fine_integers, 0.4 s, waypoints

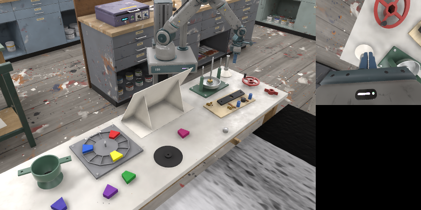R 175 482 129, 0 0 -100, 95 -30 0, 3. Base. Camera 1821 -207 952, -81 7 -58, 9 100 0
17509,48151,12898,25314,18587,6,321,0,0,0

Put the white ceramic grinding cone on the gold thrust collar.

14715,46921,12923,25778,18032,87,5503,3,0,-4
